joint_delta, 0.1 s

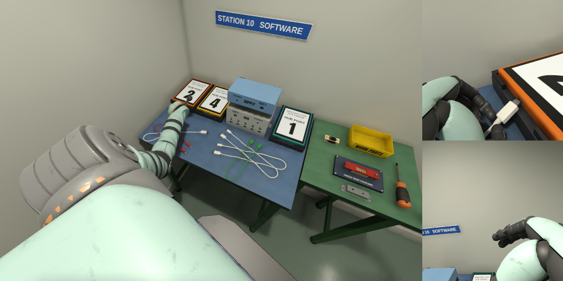R joints 64 84 -18 111 -88 68 -130, 429 -183 601, -1 84 -54, 100 5 4, 81, tips 13 -10 103, 18 89 104, 3 90 105. L joints 17 21 37 62 -12 -51 110, 446 652 15, 59 16 -79, 26 -97 0, 2, tips 14 -28 90, 15 -50 91, 6 -37 62. Torso joints 336. Base. Head 43 52. Camera 69 51 658, 42 42 -80, 68 -73 -3

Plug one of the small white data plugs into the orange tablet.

L501501501500503498498498t500500500i500505500m500500500 B500500500
